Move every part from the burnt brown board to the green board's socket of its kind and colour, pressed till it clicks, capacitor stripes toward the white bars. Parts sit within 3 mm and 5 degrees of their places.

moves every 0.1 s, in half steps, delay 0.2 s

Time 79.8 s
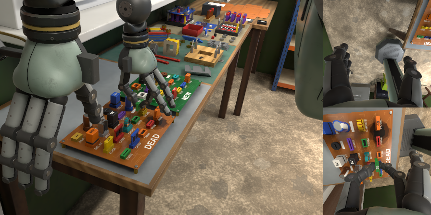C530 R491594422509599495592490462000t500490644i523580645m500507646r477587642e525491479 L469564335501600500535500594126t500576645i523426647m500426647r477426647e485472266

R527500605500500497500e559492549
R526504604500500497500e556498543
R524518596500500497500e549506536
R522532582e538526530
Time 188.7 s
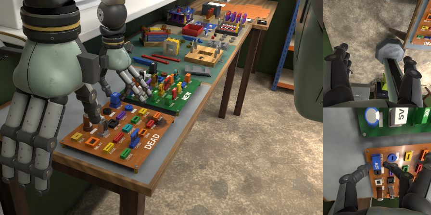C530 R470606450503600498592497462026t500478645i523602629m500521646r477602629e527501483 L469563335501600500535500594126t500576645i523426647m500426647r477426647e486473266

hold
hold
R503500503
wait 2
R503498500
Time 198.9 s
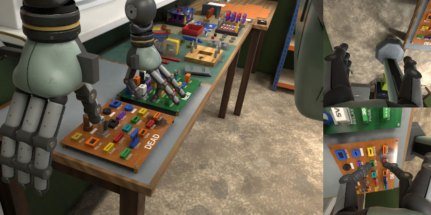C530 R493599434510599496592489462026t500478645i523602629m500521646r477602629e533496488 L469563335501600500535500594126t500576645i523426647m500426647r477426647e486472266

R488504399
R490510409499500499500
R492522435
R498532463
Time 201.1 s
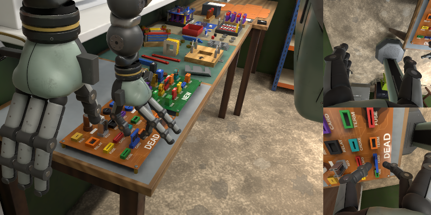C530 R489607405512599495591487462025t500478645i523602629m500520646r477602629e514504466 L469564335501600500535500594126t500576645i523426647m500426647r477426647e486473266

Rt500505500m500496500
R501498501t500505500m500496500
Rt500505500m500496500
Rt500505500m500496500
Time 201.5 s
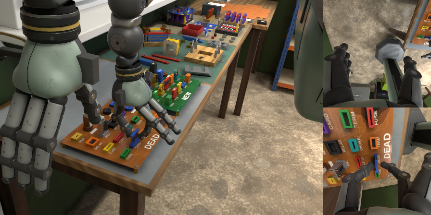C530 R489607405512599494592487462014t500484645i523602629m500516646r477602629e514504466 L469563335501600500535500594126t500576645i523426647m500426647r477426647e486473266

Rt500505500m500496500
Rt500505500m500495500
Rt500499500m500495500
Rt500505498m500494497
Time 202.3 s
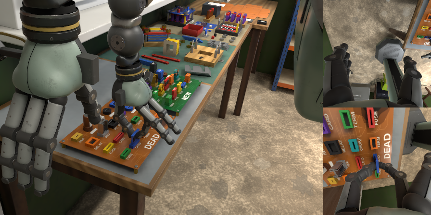C530 R489607405512599494592487462002t500489645i523602629m500509646r477602629e514504466 L469564335501600500535500594126t500576645i523426647m500426647r477426647e486473266

Rt500524486i500494505r500494505
R503492500i500493505r500493505
R503486500r500493504
R503480500r500494504
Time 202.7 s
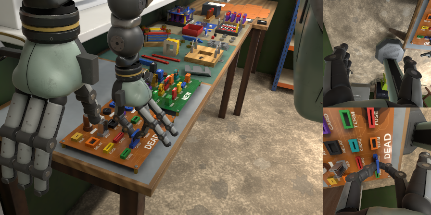C530 R489607405512599494592487462000t500492644i523596635m500508646r477595635e514504466 L469564335501600500535500594126t500576645i523426647m500426647r477426647e486473266

R503474500i500496502r500493504
R504474501i500495503r500493504
R503474503i500495503r500496502
R504464513i500495503r500497501
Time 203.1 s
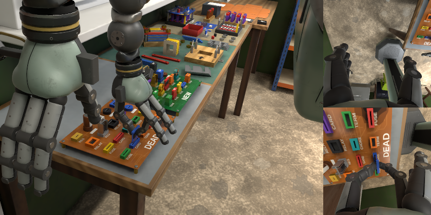C530 R489605405512599494592487462000t500492644i523589640m500508646r477587641e515502467 L469563335501600500535500594126t500576645i523426647m500426647r477426647e486473266

R511454526
R522456551i500498501r500497501e532468541
R534466578e549470561
R540480595e560480570
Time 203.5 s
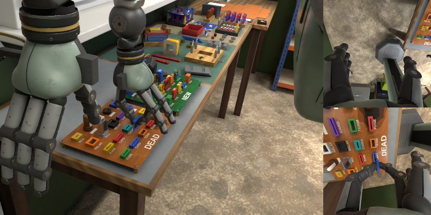C530 R490598406512599494592487462000t500492644i523583643m500508646r477581644e517498470 L469564335501600500535499594126t500576645i523426647m500426647r477426647e486473266

R543492601
R541498599500500497500
R541500599
R543500598
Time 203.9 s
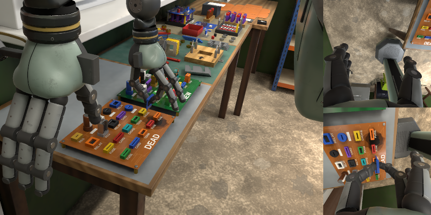C530 R497592426511599494592487462000t500492644i523582644m500508646r477579645e530493485 L469564335501600500535500594126t500576645i523426647m500426647r477426647e486473266

R543500598499500499500
R543498601e580496545
R541498602
R541498600
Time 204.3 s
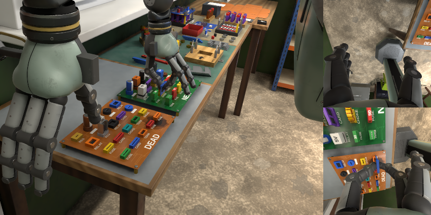C530 R506592447513599494591486462000t500492644i523582644m500508646r477579645e547494498 L469563335501600500535499594126t500576645i523426647m500426647r477426647e486473266

R543500598
R543500598500500497500
R541504597e562508518
R537516590e552510513
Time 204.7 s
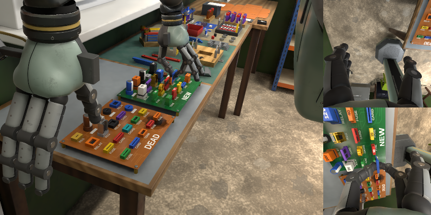C530 R514592469513599493591486462000t500492644i523582644m500508646r477579645e566494506 L469563335501600500535500594126t500576645i523426647m500426647r477426647e486473266

R533530577e541514510
R526544553
R515546530
R507536513
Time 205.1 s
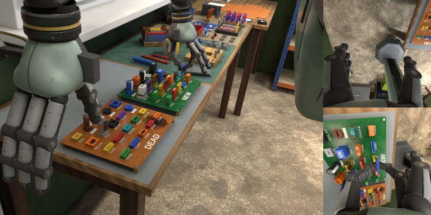C530 R522596489514599493591484462000t500492644i523582644m500508646r477579645e578497510 L469563335501600500535500594126t500576645i523426647m500426647r477426647e486473266

R501524501
R500512497
hold
hold
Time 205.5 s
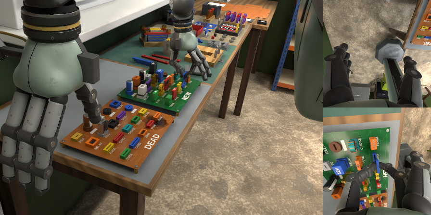C530 R524604493514599493591484462000t500492644i523582644m500508646r477579645e578500510 L469563335501600500535500594126t500576645i523426647m500426647r477426647e486473266

hold
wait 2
R500496497
hold
hold
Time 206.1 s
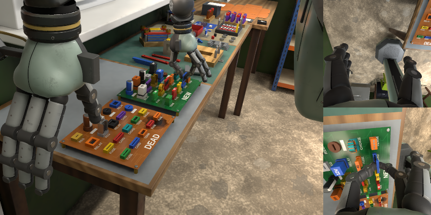C530 R524605493514599493591484462000t500492644i523582644m500508646r477579645e578501510 L469563335501600500535500594126t500576645i523426647m500426647r477426647e486473266

hold
R500500500
R497500500
R499504499499500499500
R501508499
R503510500
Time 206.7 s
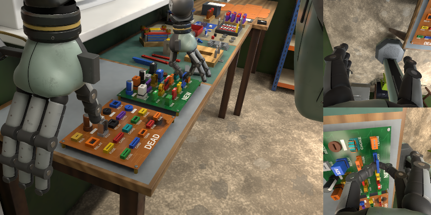C530 R523605493514599493591484462000t500492644i523582644m500508646r477579645e578501510 L469563335501600500535500594126t500576645i523426647m500426647r477426647e486473266

R503510500
R501512499
R500516500
R500520500t500522487i500499500r500499501
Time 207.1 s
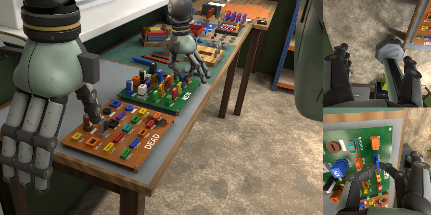C530 R523606493515599492591484462000t500492644i523582644m500508646r477579645e577501510 L469563335501600500535500594126t500576645i523426647m500426647r477426647e486473266

R500522497
R500522494
Ri500498501r500499500
hold
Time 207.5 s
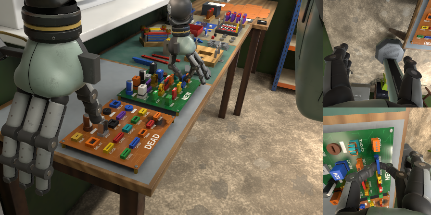C530 R523608494515599493591484462000t500493643i523581644m500509645r477578645e576502510 L469563335501600500535500594126t500576645i523426647m500426647r477426647e485473266

hold
R501512493
R501506493
R501502493
R501500493
hold
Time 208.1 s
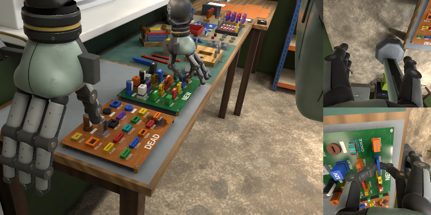C530 R523608494515599493591483462000t500494642i523579645m500509645r477577645e576502510 L469564335501600500535500594126t500576645i523426647m500426647r477426647e485473266

hold
hold
R501500496501500501500
R501496499503500503500
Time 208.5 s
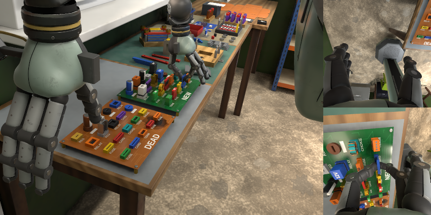C530 R523607493515599493591483462000t500494643i523579645m500509645r477577645e576502510 L469563335501600500535500594126t500576645i523426647m500426647r477426647e486473266

R501496499
R501496499
hold
hold
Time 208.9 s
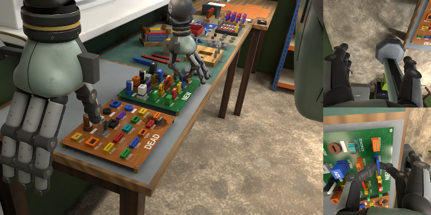C530 R523607493514599494591485462000t500493643i523579645m500509645r477577645e577502510 L469563335501600500535500594126t500576645i523426647m500426647r477426647e486473266

R501496499
R501496499500500503500
R501496499501500501500
R501496501503500500500
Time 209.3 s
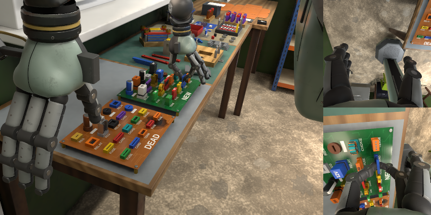C530 R523607493513599494591485462000t500493643i523579645m500509645r477577645e577502510 L469563335501600500535500594126t500576645i523426647m500426647r477426647e486473266

R500498500506500500500
R500498497508500500500
R500498494510498499500
R500498497511500497500
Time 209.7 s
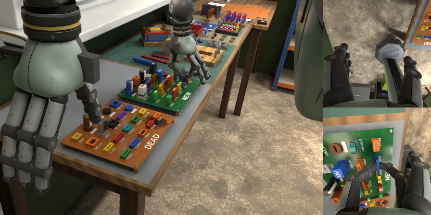C530 R523607494513599495591486462000t500493643i523579645m500509645r477577645e578502510 L469563335501600500535500594126t500576645i523426647m500426647r477426647e486473266

R500498497510500499500
R500498497510500499500
R500498497
hold
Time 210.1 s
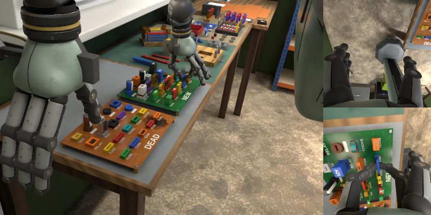C530 R523607493514599503591488461000t500493643i523579645m500509645r477577645e575501510 L469563335501600500535500594126t500576645i523426647m500426647r477426647e486473266

hold
R501496499
R501494499
R501492499t500523486i500499500m500466478
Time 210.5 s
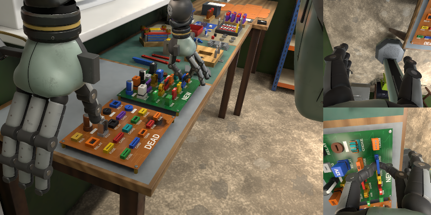C530 R523607493515599505591488461000t500493643i523579645m500509645r477577645e573501509 L469563335501600500535500594126t500576645i523426647m500426647r477426647e486473266

R501492499
R501494499
R501494499
hold
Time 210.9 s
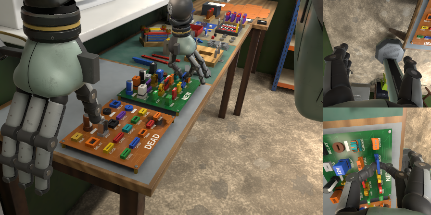C530 R523605493515599505591489461000t500493643i523577645m500509645r477577645e574500509 L469563335501600500535500594126t500576645i523426647m500426647r477426647e486473266

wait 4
R503500500
hold
hold
hold
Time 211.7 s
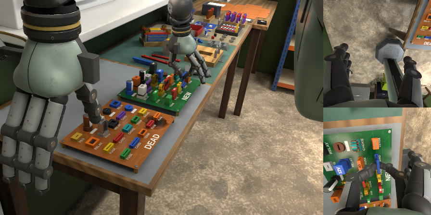C530 R523605493515599505591489461000t500493643i523578645m500509645r477577645e574500509 L469563335501600500535500594126t500576645i523426647m500426647r477426647e486473266

R503500500491500503500
R506500503484500507500
R507502504483500508500e532504505
R504504504486500505500
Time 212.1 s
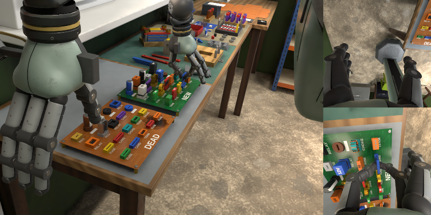C530 R523605493513599501591488461000t500493643i523578645m500509645r477577645e575501510 L469564335501600500535500594126t500576645i523426647m500426647r477426647e486473266

R501502501
R501502499
R501502499
R501502499
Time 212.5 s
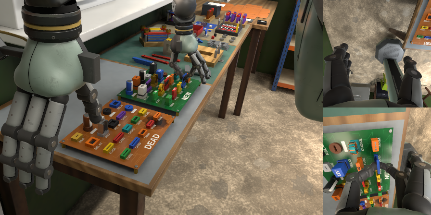C530 R523606494510599493592488462000t500493643i523578645m500509645r477577645e581501511 L469563336501600500535500594126t500576645i523426647m500426647r477426647e486473266

hold
R503502500
hold
R503500503
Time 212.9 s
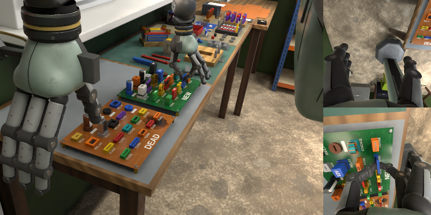C530 R523606494510599493592488462000t500493643i523578645m500509645r477577645e581502511 L469563335501600500535500594126t500576645i523426647m500426647r477426647e486473266

R503502500504500499500
R501502499507500499500
R500502497509500497500
R500504497510500496500
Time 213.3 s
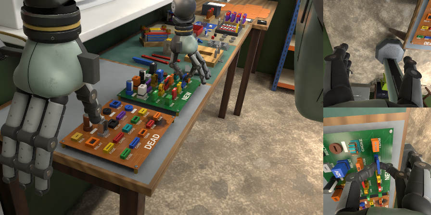C530 R523606494511599495592488462000t500493643i523578645m500509645r477577645e580502511 L469563335501600500535500594126t500576645i523426647m500426647r477426647e486473266

R501504496507500496500
R501504496506500497500
R501504499504500499500
hold
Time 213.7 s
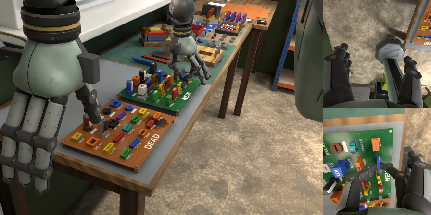C530 R523607493513599500591488461000t500493643i523578645m500509645r477577645e577501510 L469563335501600500535500594126t500576645i523426647m500426647r477426647e486473266

hold
R503506500501500499500
R501510499
R501514499501500499500
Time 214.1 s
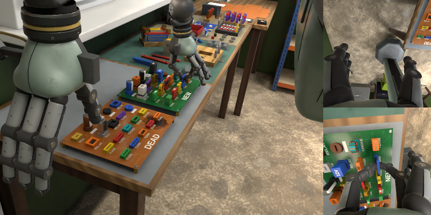C530 R523607493513599502591488461000t500493643i523578645m500509645r477577645e575501510 L469563335501600500535500594126t500576645i523426647m500426647r477426647e486473266

R501518501
R501520501
R501518501
R501520501t500521488m500464478
